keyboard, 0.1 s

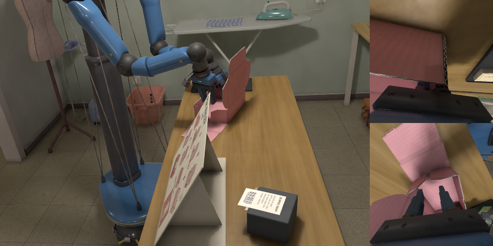R 40 641 1372, 16 98 14, -75 2 66, 39. L 151 725 1568, 47 85 -24, 45 0 89, 13. Base. Camera 749, -5 48 88, 100 10 0

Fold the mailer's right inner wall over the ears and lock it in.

R> a13 r2 w1 e9 x39 L> d1 s3 e3 x3
